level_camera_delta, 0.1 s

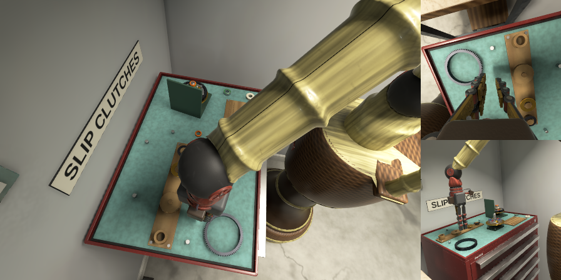R 17 529 109, 0 100 1, -94 0 34, 22. Camera 609, 7 85 52, 100 -8 0

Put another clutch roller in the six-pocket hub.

R479511455499505501500
